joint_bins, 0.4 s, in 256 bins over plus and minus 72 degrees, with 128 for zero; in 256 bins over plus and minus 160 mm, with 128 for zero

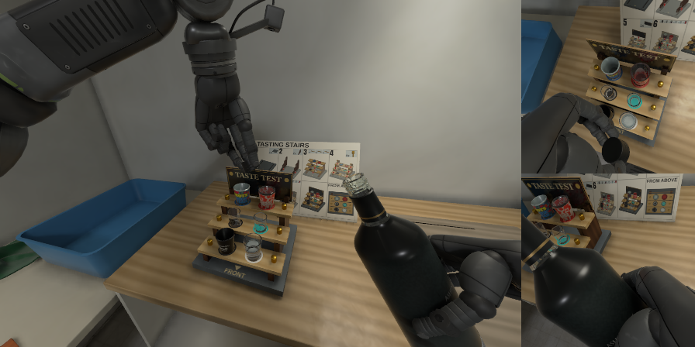R joints 139 70 -97 134 -64 60 -95, 326 -112 208, -27 68 -69, 95 7 -30, 58, tips 12 12 124, 20 84 125, 4 85 126, -13 89 122, -28 99 105. L joints 148 31 -96 84 119 -108 103, 425 118 343, -19 -42 -89, -66 -62 43, 24, tips 15 -25 124, 24 -65 126, 6 -64 125, -10 -42 56, -22 -42 51. Torso joints 207. Base. Head 14 17. Camera 151 22 446, 88 24 -41, 25 -97 -3

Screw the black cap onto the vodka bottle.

128 128 128 128 128 128 128 115 128 128 128 128 128 128 128 128 128 128 128 128 128 128 128 134 109 132 113 144 126 149 25 128 128 128 128 128 128 128 128 128 128 128 128 128 128 128 127 128 128 128 128 128
